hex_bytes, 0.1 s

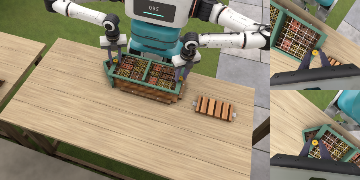R -101 923 811, 0 100 0, 99 0 14, 35. L 241 922 693, 0 100 0, 94 0 34, 35. Base. Camera 1029, 0 83 56, 100 -1 0

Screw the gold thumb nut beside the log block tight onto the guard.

8007FF8007E37FF569E758008008007FC801567E82800800800
